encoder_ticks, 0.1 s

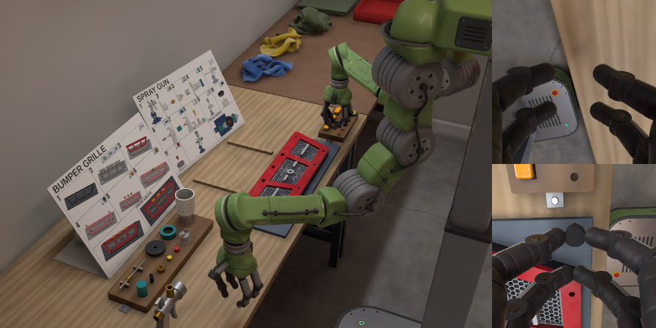R joints 31 -26 58 66 139 120 -72, 384 -379 102, 0 -1 -100, -100 0 0, 14, tips 18 -14 146, 18 16 146, -18 5 146, -18 -7 146. L joints 47 -9 37 77 131 133 -111, 346 481 117, 0 0 -100, 96 -27 0, 29, tips 18 23 146, 18 -23 146, -18 -23 146, -18 23 146. Torso joints 837. Base. Camera -100 1379 1209, 35 -74 -58, -91 -42 0
2397,1748,2706,2803,3624,3418,1231,14,18,-14,146,18,16,146,-18,5,146,-18,-7,146,2581,1944,2466,2928,3541,3557,784,29,18,23,146,18,-23,146,-18,-23,146,-18,23,146,837,0,0,2048

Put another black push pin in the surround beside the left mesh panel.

2309,1695,2714,2858,3615,3440,1307,0,18,-9,145,18,9,143,-18,-2,143,-18,-1,144,2581,1944,2466,2928,3542,3557,785,30,18,23,146,18,-24,146,-18,-24,147,-18,24,147,837,0,0,2048
